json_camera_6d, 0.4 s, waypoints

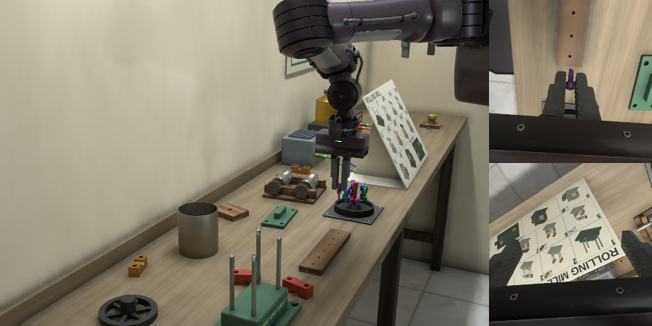R 495 -315 1628, 0 96 28, -79 17 -59, 110. L 217 48 1303, -1 96 28, -90 -13 42, 10. Base. Camera 554, 1 -96 -28
{"right": {"position": [0.495, -0.315, 1.628], "rotation": [0.617, 0.225, -0.754, -0.787, 0.172, -0.593], "gripper": 0.110}, "left": {"position": [0.217, 0.048, 1.303], "rotation": [-0.435, 0.252, -0.864, -0.900, -0.129, 0.415], "gripper": 0.010}, "base": [0.000, 0.000, 0.000]}

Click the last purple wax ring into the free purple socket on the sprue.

{"right": {"position": [0.497, -0.316, 1.628], "rotation": [0.617, 0.226, -0.754, -0.787, 0.170, -0.593], "gripper": 0.110}, "left": {"position": [0.281, 0.017, 1.428], "rotation": [-0.434, 0.257, -0.864, -0.901, -0.129, 0.414], "gripper": 0.000}, "base": [0.000, 0.000, 0.000]}
